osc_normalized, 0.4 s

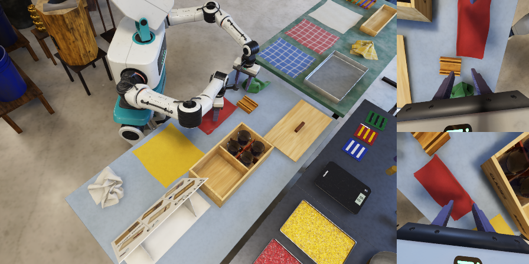R 423 -114 103, 0 0 -100, 11 -99 0, 58. L 558 74 132, 0 0 -100, -91 42 0, 52. Base. Camera 374 -951 1211, -2 54 -84, 100 9 4

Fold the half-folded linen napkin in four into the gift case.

[0.007, 0.126, -0.036, -0.002, 0.002, -0.386, 0.09, 0.003, 0.173, 0.046, 0.008, -0.005, 0.123, 0.19, 0.000, 0.000, 0.000]
